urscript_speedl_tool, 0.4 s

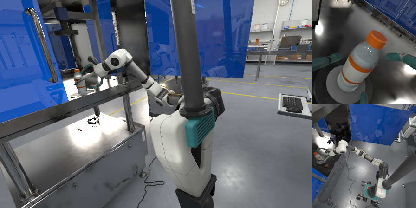R -466 199 915, -87 42 26, 29 1 96, 102, tips 0 -58 199, 50 29 199, -50 29 199. Base. Camera 771, -3 38 92, 100 7 0

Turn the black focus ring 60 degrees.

speedl(in_tool([0.022, 0.058, -0.161, -0.11, 0.14, 0.04]), a=5)
rq_move(118)
set_thumb([0.000, 0.013, 0.000])
set_index([-0.013, -0.007, 0.000])
set_middle([0.013, -0.008, 0.000])
set_base([0.000, 0.000, 0.000])
